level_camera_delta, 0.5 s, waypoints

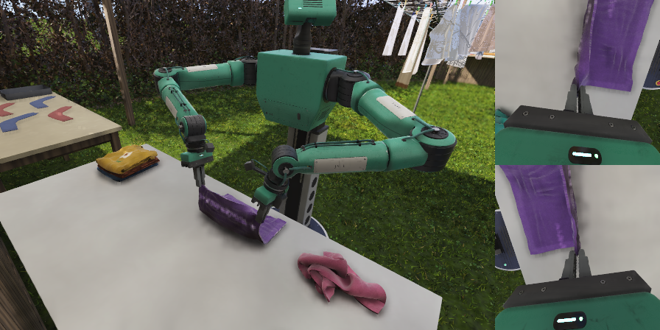R -159 524 784, 9 97 -24, -63 -13 -76, 6. L 54 526 603, -25 97 3, 63 14 76, 4. Base. Camera 1461, 1 49 87, 100 -3 0

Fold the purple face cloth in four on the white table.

R530523539483500516501 L533520539482500513499 B500500500
